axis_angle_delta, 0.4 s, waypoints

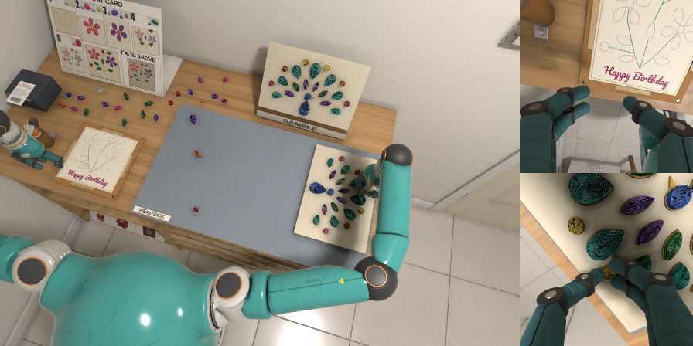R 475 -584 843, 0 1 -100, 61 79 1, 6, tips 0 -11 145, 12 10 146, -12 12 146. L 393 384 912, 1 0 -100, 0 -100 0, 40, tips 0 29 145, 12 -28 147, -12 -28 147. Base. Camera 65 -296 1812, 40 5 -92, 14 -99 1

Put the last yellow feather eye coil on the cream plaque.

right position: 0.0 0.0 0.0; gripper: 0.4; thumb: 0.0 0.0 0.0
left position: 0.0 0.0 0.0; rotation: -0.19 0.98 0.03 0.4; gripper: 4.0; thumb: 0.0 0.0 0.0
base: 0.0 0.0 0.0
